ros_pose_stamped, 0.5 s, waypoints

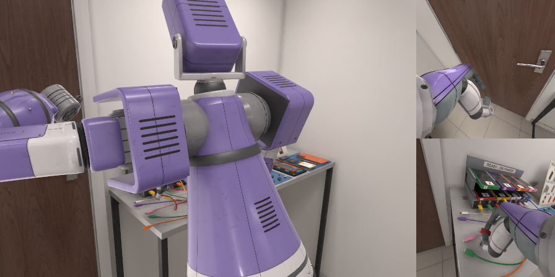R 432 -88 911, 17 20 -97, 76 -65 0, 2, tips 18 34 107, 19 56 108, 7 45 63, -10 43 56. L 420 262 1132, 24 -25 -94, -71 -71 0, 12, tips 18 -28 106, 18 -66 108, 6 -44 74, -10 -40 66. Base. Camera -469 435 1428, 74 -62 -27, -64 -77 1
right_pose: {position: {x: 0.4316, y: -0.0885, z: 0.9113}, orientation: {x: -0.900, y: -0.416, z: -0.119, w: 0.054}}
right_gripper: {position: 0.0018}
right_thumb: {thumb_x: 0.0185, thumb_y: 0.0341, thumb_z: 0.1069}
right_index: {index_x: 0.0190, index_y: 0.0564, index_z: 0.1082}
right_middle: {middle_x: 0.0067, middle_y: 0.0455, middle_z: 0.0627}
right_ring: {ring_x: -0.0103, ring_y: 0.0431, ring_z: 0.0558}
left_pose: {position: {x: 0.4196, y: 0.2617, z: 1.1323}, orientation: {x: 0.909, y: -0.378, z: 0.161, w: 0.068}}
left_gripper: {position: 0.0121}
left_thumb: {thumb_x: 0.0177, thumb_y: -0.0277, thumb_z: 0.1060}
left_index: {index_x: 0.0175, index_y: -0.0659, index_z: 0.1081}
left_middle: {middle_x: 0.0064, middle_y: -0.0436, middle_z: 0.0739}
left_ring: {ring_x: -0.0101, ring_y: -0.0399, ring_z: 0.0657}
base: {forward: 0.0000, left: 0.0000, turn_left: 0.000}

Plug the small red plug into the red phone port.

right_pose: {position: {x: 0.4969, y: -0.1316, z: 0.9108}, orientation: {x: -0.983, y: -0.133, z: -0.125, w: 0.023}}
right_gripper: {position: 0.0000}
right_thumb: {thumb_x: 0.0190, thumb_y: 0.0389, thumb_z: 0.1050}
right_index: {index_x: 0.0198, index_y: 0.0513, index_z: 0.1052}
right_middle: {middle_x: 0.0067, middle_y: 0.0456, middle_z: 0.0627}
left_pose: {position: {x: 0.4197, y: 0.2615, z: 1.1323}, orientation: {x: 0.909, y: -0.378, z: 0.161, w: 0.069}}
left_gripper: {position: 0.0125}
left_thumb: {thumb_x: 0.0178, thumb_y: -0.0273, thumb_z: 0.1067}
left_index: {index_x: 0.0175, index_y: -0.0661, index_z: 0.1074}
left_middle: {middle_x: 0.0064, middle_y: -0.0438, middle_z: 0.0741}
left_ring: {ring_x: -0.0101, ring_y: -0.0399, ring_z: 0.0658}
base: {forward: 0.0002, left: 0.0000, turn_left: 0.000}
